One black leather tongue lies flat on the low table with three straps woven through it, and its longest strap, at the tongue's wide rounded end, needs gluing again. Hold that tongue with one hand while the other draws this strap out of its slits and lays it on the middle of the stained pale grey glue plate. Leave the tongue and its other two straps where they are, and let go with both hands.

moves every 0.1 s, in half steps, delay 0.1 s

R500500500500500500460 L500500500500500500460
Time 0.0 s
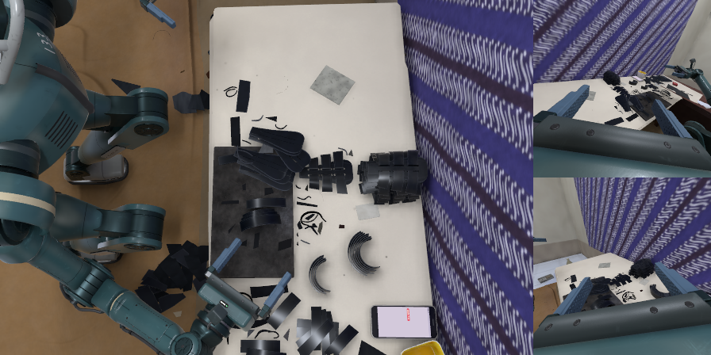C572 R490765297559507581580483443110e398789287 L449762436577507436436498423110e342778441

R505504506499502503460 L511506491503502501460
R513510518496504506460 L528514474508506503460
R520520535496506511460 L547522459511510506460
R529526544493508514460 L563528445517512508460
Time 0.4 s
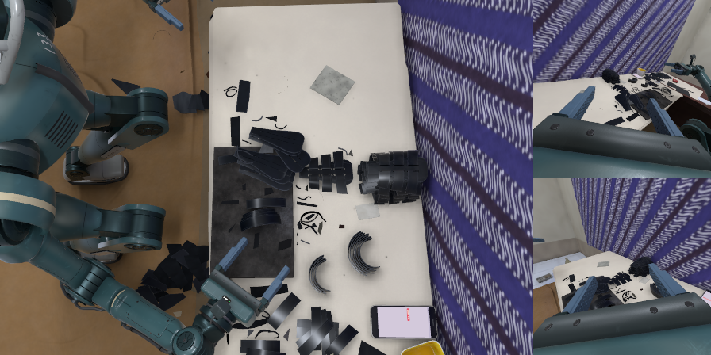C572 R492766300560511579580485442086e398789288 L453764433575510434434500425087e344779443

R532528551492510517460 L572534436519512509460
R533528553492510517460 L573536434519514509461
R532530551492510517460 L574536436519514509500
R532530551491510515500 L573534438520514511500e601510524
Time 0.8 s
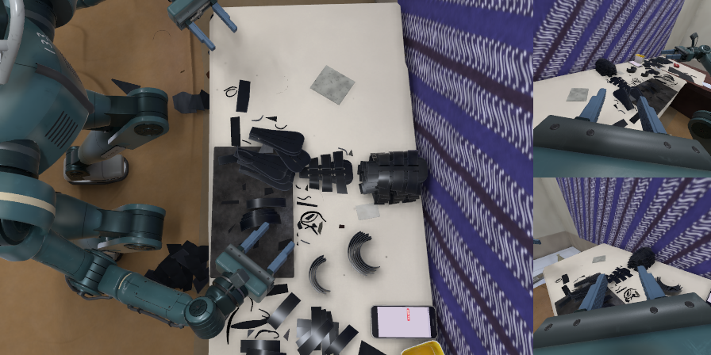C572 R498772311563522574577491437050e399790293 L469771419567523429426505433051e359781453

R532530551491510515500e512500517 L573536438520514511500
R532530551492510517500e512498503 L576536439519514509500
R531530549492510517500e515496509 L576536439519514509500
R531530549492510517500e520494515 L576534439521514508500
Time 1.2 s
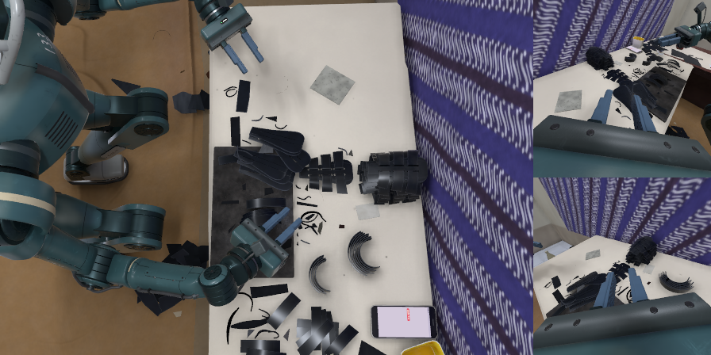C572 R505779322565534568573496432023e401790296 L486778406557538427419509442034e381783456

R530530552492510517500e524494513 L576534439519512509500
R531530549492510517500e526494508 L574536440520512511500
R529530550490510518500e528492505 L576534439519514509500
R530528552490510518500e533488496 L576532441519514509500
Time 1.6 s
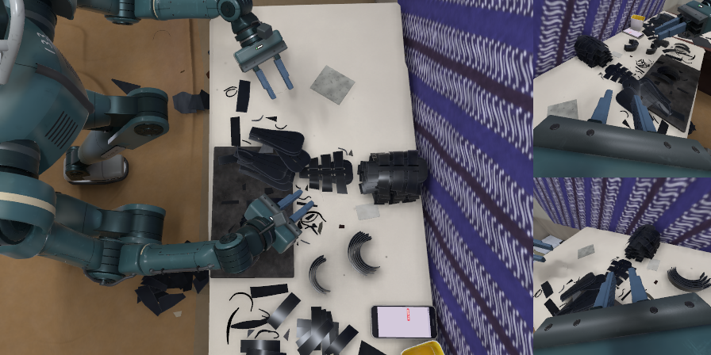C572 R512785333565546560568500427023e406788299 L502786392546552428413510452034e404781451

R529528550492510517500e537484490 L576534441519514509500
R530530548492510517500e542480490 L576534441519512509500
R529530550491510515500e546478495 L576534441519512509500
R529530550492510517500e550474499 L579532442519514509500
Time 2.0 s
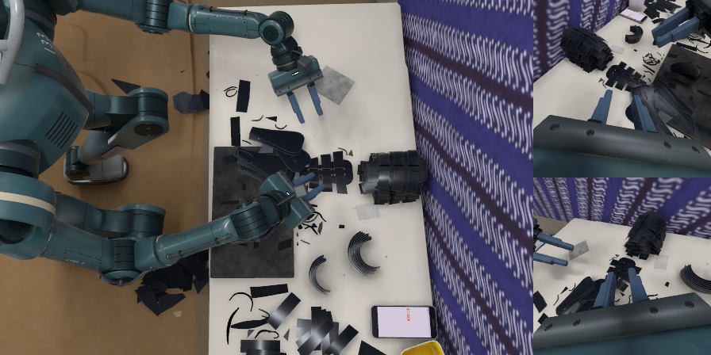C572 R519791344563558552562503422023e414785298 L518793379534564432408510463034e426774440

R526526543493508514500e547474501 L569526449517512508500
R520518535494506511500e536478508 L554520460513508505500
R512512521497504508500 L534514474510504502500
R505504511
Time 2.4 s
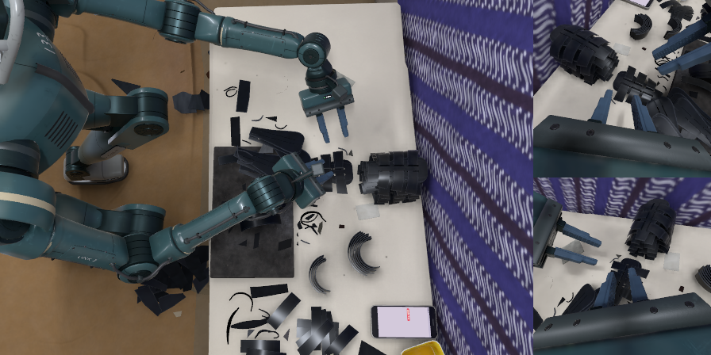C572 R524796353559567545557505418023e424780298 L531798369525573437404509472034e443759425

R501500502 L504500498
L500500500500500500500
hold
hold
R500504500 L500504500
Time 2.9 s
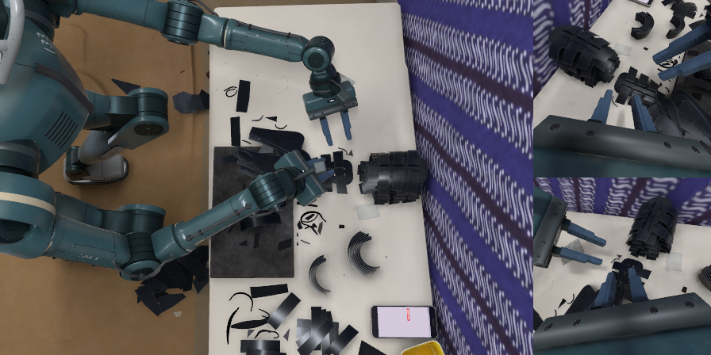C572 R524797353559567545557505418023e425779300 L532798368525574438404509473034e446756422

R500512500e500514500 L500512500e502512499
R500518500e500520500 L500518500e502518499
R500512500e500516500 L500514500e500514500
Re500504500
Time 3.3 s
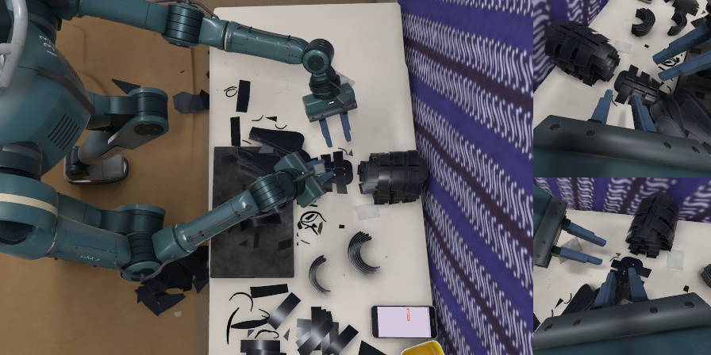C572 R524800353559567545557505418023e425782300 L532801368524574438404509473034e446758422

hold
L500500500
hold
R500502500
R501506502 L500506496
R502512504e502498490 L502518490500498500500
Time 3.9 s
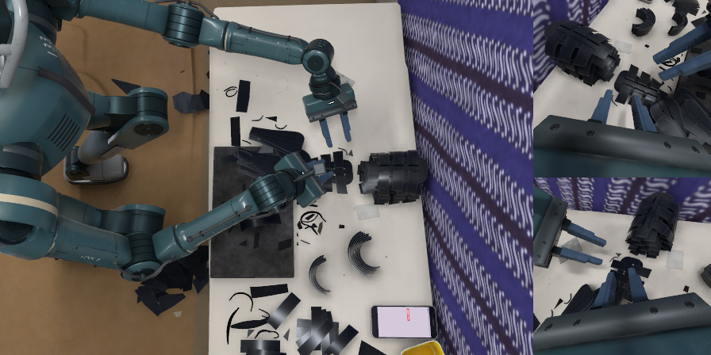C572 R524799353559567545557505418023e425782300 L532801368525574438404509473034e446759422

R502518504e502498490 L503530483500496500500
R502522504e499502498 L505538478500496500500
R501526508e498502501 L506538480500496500500
R501528508e499500498 L505536487500496500500
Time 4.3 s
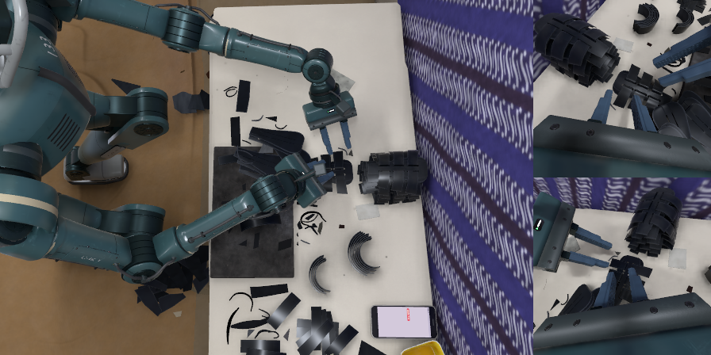C572 R524803354559567545557505418023e425782299 L533807364526574438405509471034e446758418

R502526505e499498498 L504528494
R504526505e499500503 L501520497
R502522505e501500502 L500512500
R502518505e503498497 L497508499
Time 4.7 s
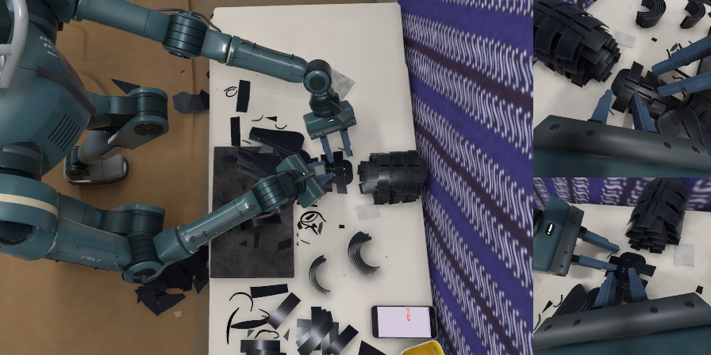C572 R525809356559567545557505418023e425782299 L533813362527574438405508469034e447756413

R501510502499502498500e502498495
hold
R498502501500500500500
L498502501500500500486
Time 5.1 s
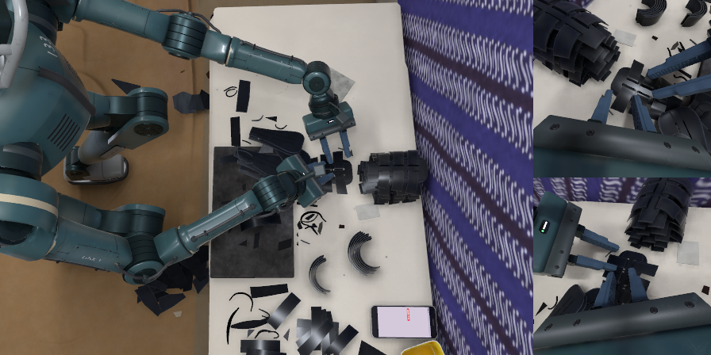C572 R525811356560567545556505418023e425782298 L533814362527574438405508469034e447756413

R500500500
hold
L500500500
hold
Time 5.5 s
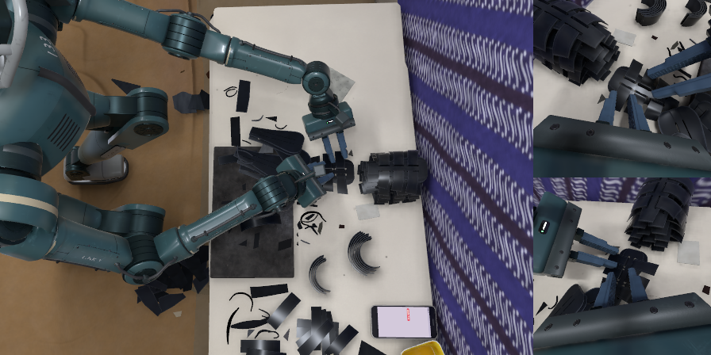C572 R525811356560567545557505418023e425782298 L533814362527574438405508469020e447757413

hold
L500500500500500500480
L500498500
L500496500
L500496500
hold
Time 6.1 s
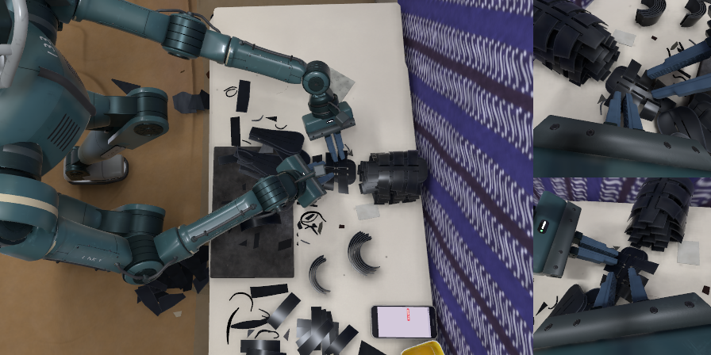C572 R525811356560567545557505418023e426782298 L533814362527574438405508469002e447757414

hold
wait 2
L500504500
L498508501500498500500
L493506499500488500500
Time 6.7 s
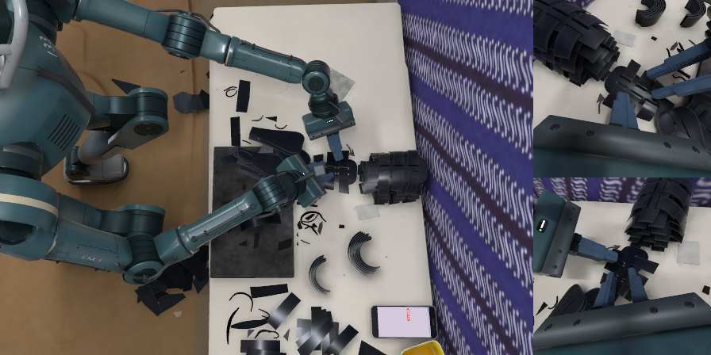C572 R525811356560567545557505418023e426782298 L533814362527574438405508469000e447757414

L484504499500478500500
L478502499500474500500
L478502499500474500500
L479502498500474500500
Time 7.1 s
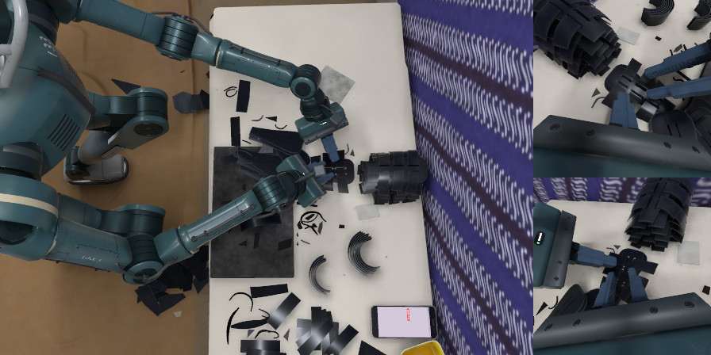C572 R525811356560567545557505418023e426782298 L530815362535574443410508456000e440767419

L484498499498478501532
L491486500498500501500
L501474502498524501500
L512472508497536503500
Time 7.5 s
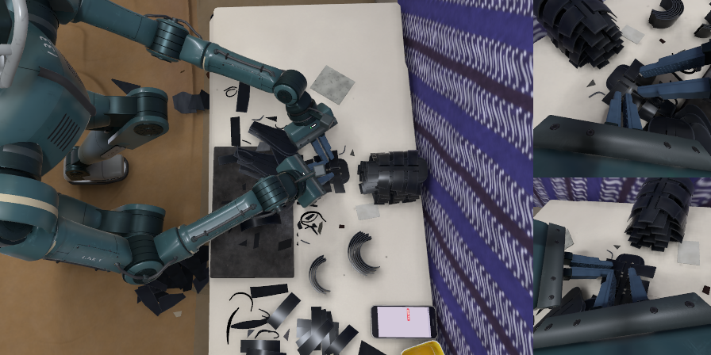C572 R525811356560567545557505418023e426782298 L527814363541574447416508446010e435773422

L516480510495536504500
L513486509494530505500
L510490508495522504500
L506494504498512501500
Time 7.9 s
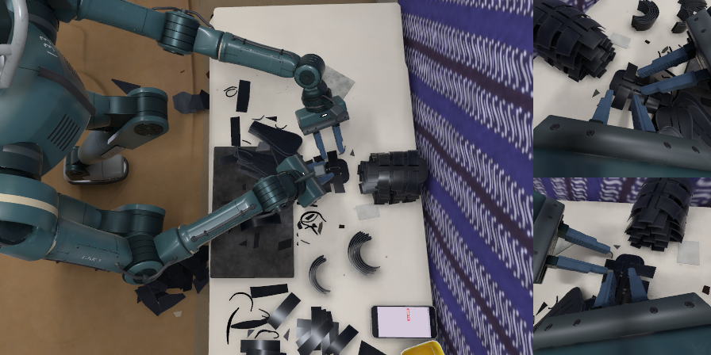C572 R525811356560567545557505418023e425782298 L529809364525573436405504468032e443762420

hold
hold
hold
L500508496
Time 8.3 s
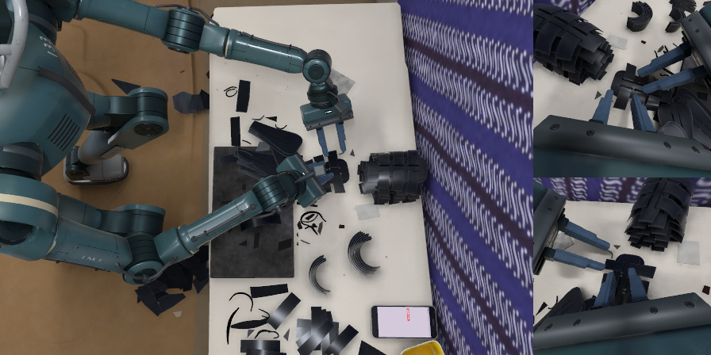C572 R525811356560567545557505418023e425782298 L530808364521572434404504474032e446759418

L499514492501502502500
L499520489
L502522490
L502520495
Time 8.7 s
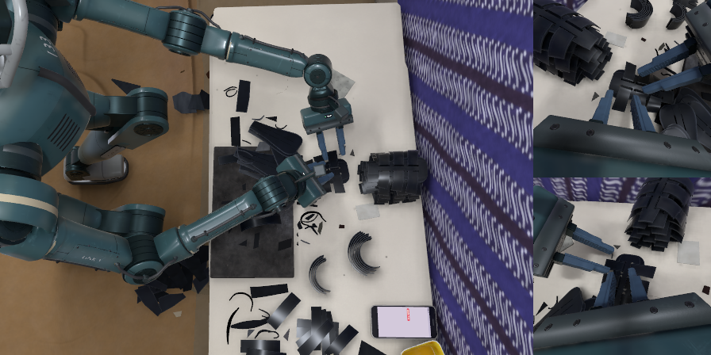C572 R525811356560567545557505418023e426782298 L530812362520573434403503475032e447757416

L499512498
L501508502
L500506500
hold
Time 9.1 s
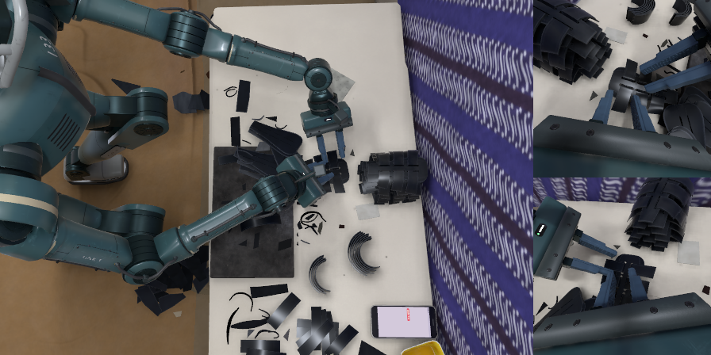C572 R525811356560567545557505418023e425782298 L530815362520573434403503475032e448755413

hold
hold
L500502500500500500487
hold
L500500500
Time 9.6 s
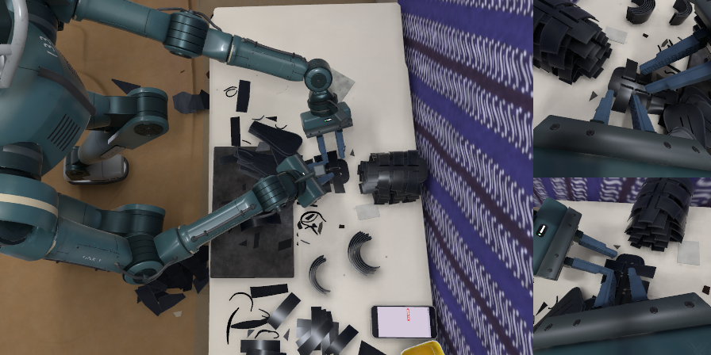C572 R525811356560567545557505418023e425782298 L530815362520573434403503475026e448754413

hold
hold
hold
L500498500502500499490
L498496501502502499490
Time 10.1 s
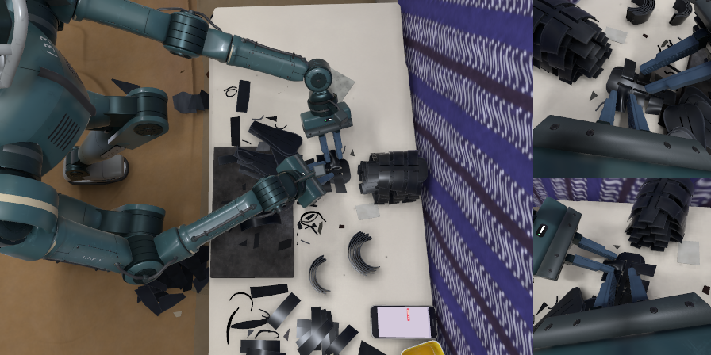C572 R525811356560567545557505418023e425782298 L530815362520573434403503475020e448754413

L498496501500500500491
L500496500498500501495
hold
L502498499500500500500
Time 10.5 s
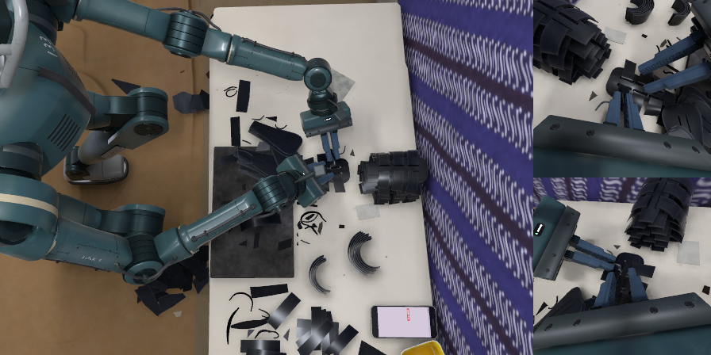C572 R525811356560567545557505418023e425782298 L530814362519573434403503475008e448755414

hold
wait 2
R502506504
R505514506e506496499
R506516508e508494499
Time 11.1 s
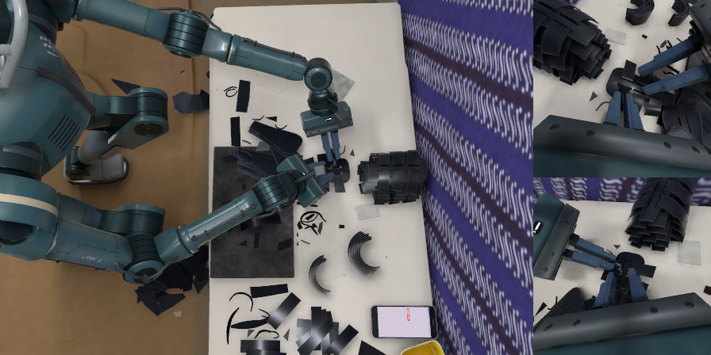C572 R525812357559567545557505418023e426782299 L530814362519573434403503475008e448755414

R505518506e507496501
R502522505e501500502
R498528501e500500496
R495530498
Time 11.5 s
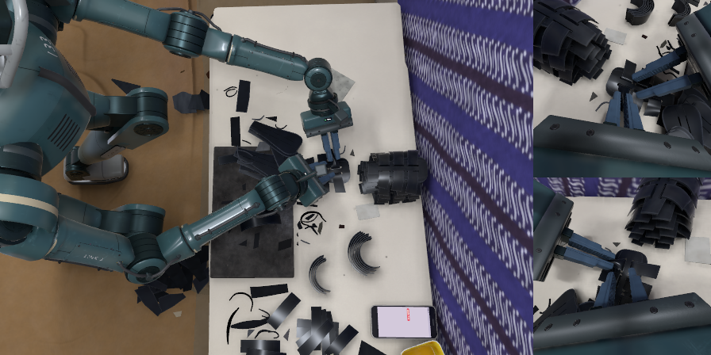C572 R526816358560566545557505418024e427781299 L530814362519573434403503475008e448755414

R493538494499500503497
R492538493498500505508 L500502500
R490538493496500506490
R492538493496500506497
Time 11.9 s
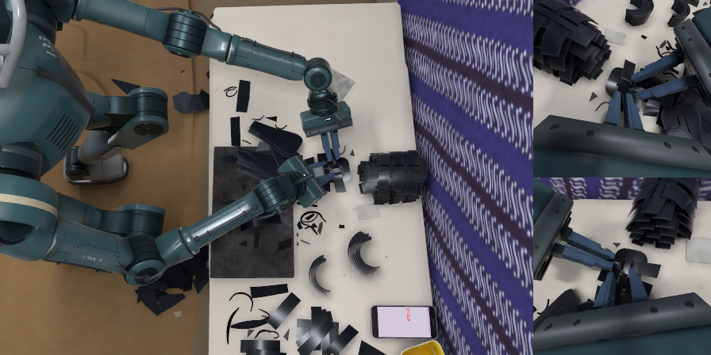C572 R526817358561564546557505418024e426781298 L530814362520573434403503475008e448755414

hold
R492538493495500509500
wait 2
L500502504
L500500509500498500500
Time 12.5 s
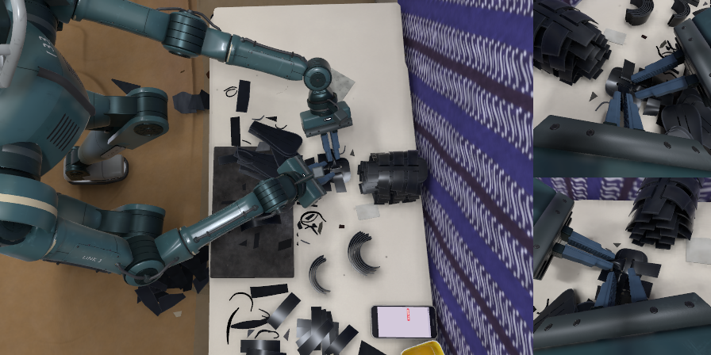C572 R526817358562563547557504418022e426781298 L530814362520573434403503475008e448755414

L498500514500496500500
L495500518501494502500
L496498520501494502500
L496498524501494502500
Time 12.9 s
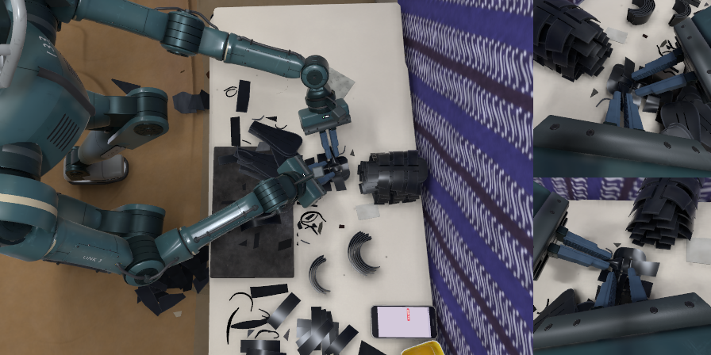C572 R526817359562563547557504418022e426781298 L529813364521573435404503472008e445760417

L496498526500494500500
L497500528500494500500
L499498527503494501500
R492538488493502510503 L500498524
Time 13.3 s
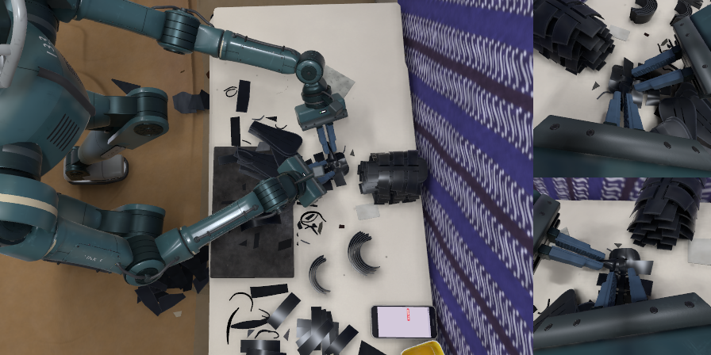C572 R526817359562563547558505419021e426781298 L528812367524572435405503469008e442764421

hold
hold
L503498516
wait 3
L505502515
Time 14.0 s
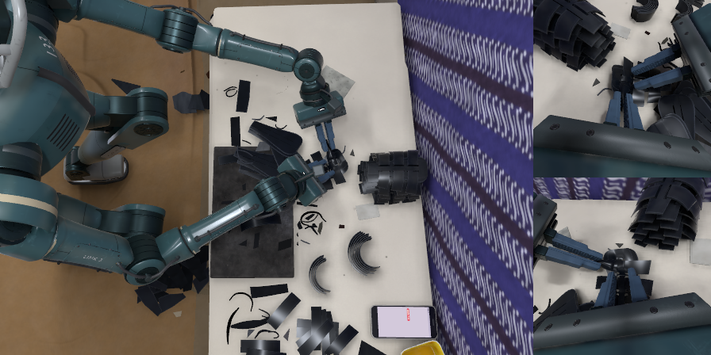C572 R526817360561563548558505419022e426781298 L527812368524573436405503468008e441765422

L505506515
L503508516502496499500
L502508519
L502508523
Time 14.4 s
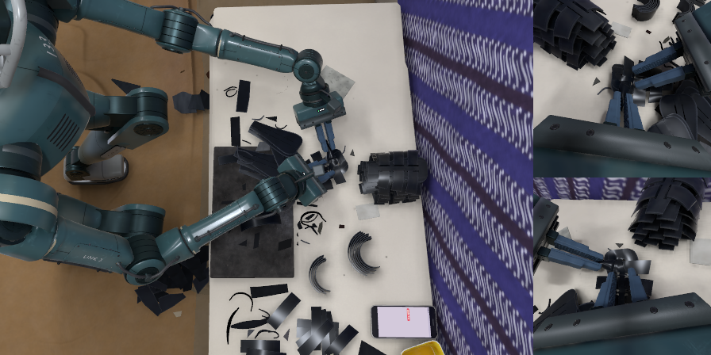C572 R526817360561563548558505419022e426781298 L527813368525572436406503467008e441765422

L502504528503496501500
L501504530e495504527
L501502530e496502524
hold
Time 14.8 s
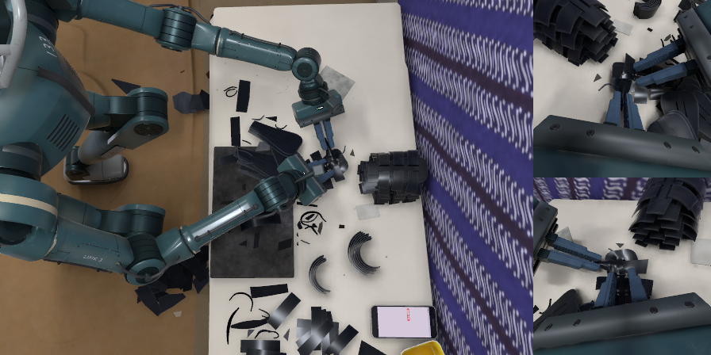C572 R526817360561563548558505419022e426781298 L527814371526572436406503466008e440766424

hold
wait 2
L502502519
L500502524503496501500
L499502531
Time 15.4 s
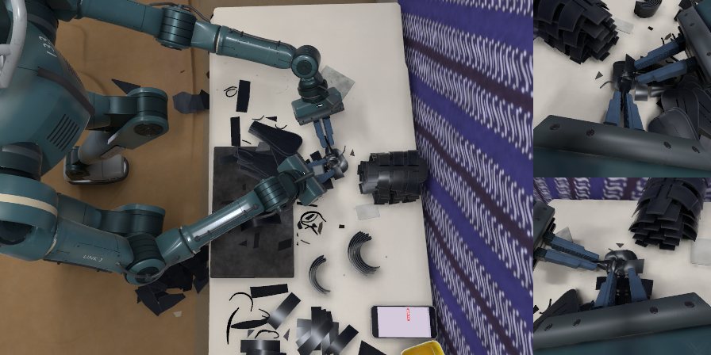C572 R526817360561563548558505419023e426781298 L527814371526572436406503466008e440766425

L499504536503494501500
L499504536
L500502538503494501500
L499502531
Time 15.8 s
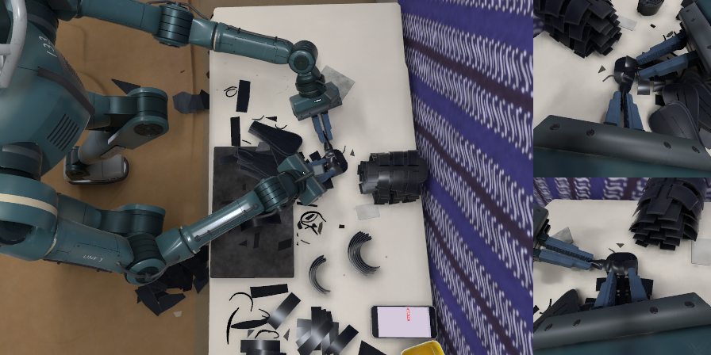C572 R526817360561563548558505419023e427781298 L526814375527572436407503464008e438768428

L500504529504496500500
hold
hold
L502502519
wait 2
